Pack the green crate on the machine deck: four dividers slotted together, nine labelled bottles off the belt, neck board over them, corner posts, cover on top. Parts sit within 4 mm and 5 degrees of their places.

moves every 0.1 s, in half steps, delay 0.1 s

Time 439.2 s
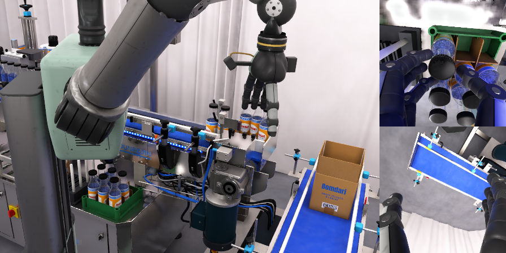C524 R541579442500600501491499600126t500425645i523574647m500574647r477574647e494510383 L403740667498600503590503456049t500533645i523474646m500467646r477486646e426611617

Lt500503500i500497501m500498500r500486501
L499496498t500499500m500501500
L499482498i500502500m500502500
L499460498t500498500m500503500
L501430496502500499500i500501500m500503500
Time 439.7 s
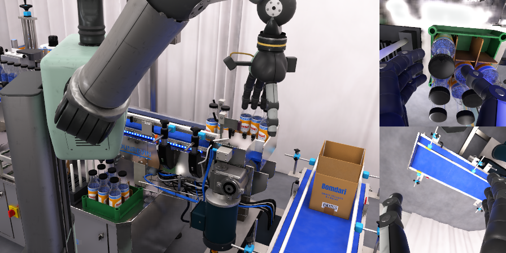C524 R541579442501600501491499600126t500425645i523574647m500574647r477574647e494510383 L403739667498600503590503456059t500538645i523465647m500462646r477466647e427609618

L501406491m500503500
L504394482501500497500
L510394472
L511394471501500497500
L515396474501498497500
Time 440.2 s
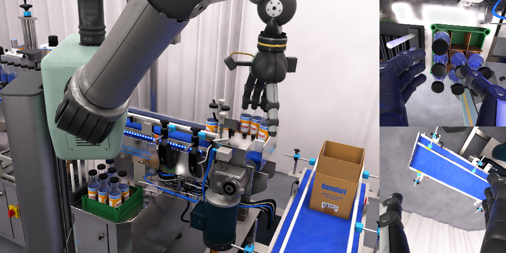C524 R541580442500600501491499600126t500425645i523574647m500574647r477574647e494510383 L405715664499600505590503456054t500537645i523466647m500465646r477466647e427577625

L522398478501496497500
L529398480499494498500
L539400485499492498500
L545404489499488498500
L553408493499484498500
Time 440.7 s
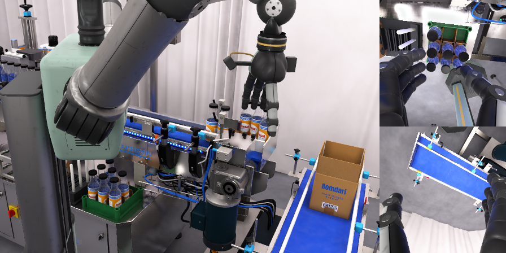C524 R541579442501600501491499600126t500425645i523574647m500574647r477574647e494510383 L412687659500600507591503460054t500537645i523466647m500465646r477466647e421546620

L558412496497482499500
L563412498497480499500e501438466
L565416499498480501500e502446468
L572420501500478500500e509452470
L576426500499478498500
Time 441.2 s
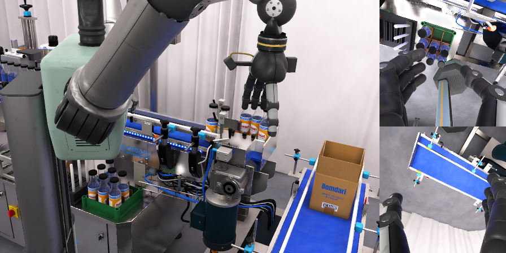C524 R541579442500600501491499600126t500425645i523574647m500574647r477574647e494510383 L429663658500600507597502476054t500537645i523466647m500465646r477466647e422527610

L580434499497480499500
L588442498498480501500
L594458498498482501500
L601470498499482498500
L601484498499484498500
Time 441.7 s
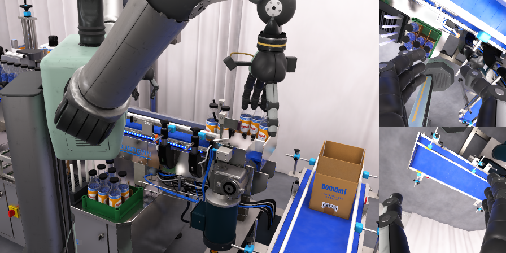C524 R541579442501600501491499600126t500425645i523574647m500574647r477574647e493510383 L453647658499600506600502495054t500537645i523466647m500465646r477466647e428519606

L604492497500486500500
L604498495498486501500
L604500497500486500500
L606502496499486498500
L606502494499486498500
